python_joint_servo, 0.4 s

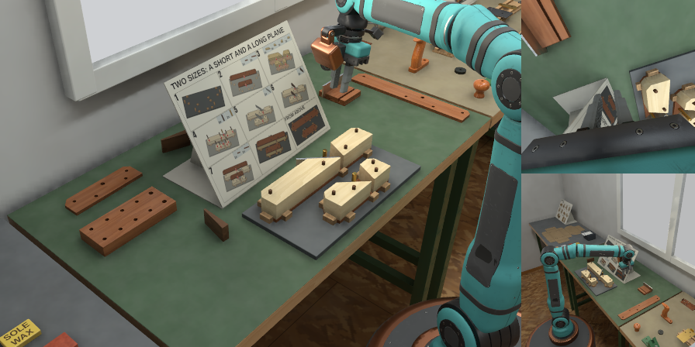R joints 53 -2 101 10 84 -108, 433 -423 975, 10 15 -98, -81 58 0, 22. Base. Camera 340 978 1730, 17 -79 -60, -98 -20 -1
arm.servo_j([0.917, -0.037, 1.761, 0.174, 1.472, -1.889])
arm.gripper.move(0.022)
base.move(0.000, 0.000, 0.000)

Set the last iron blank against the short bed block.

arm.servo_j([0.977, 0.135, 1.579, 0.158, 1.504, -2.041])
